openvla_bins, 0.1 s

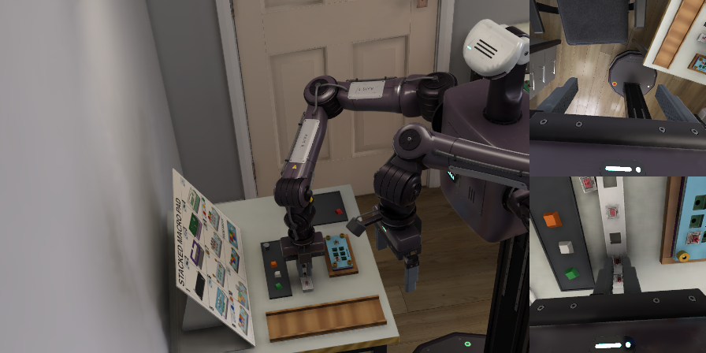R 108 256 2008, 9 76 65, 99 -15 3, 12. L 255 171 1449, 9 76 65, -33 -59 74, 110. Base. Camera 1532, -9 -76 -65

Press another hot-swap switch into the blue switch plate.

128 128 128 128 128 128 1 128 128 128 128 128 128 255 128 128 128
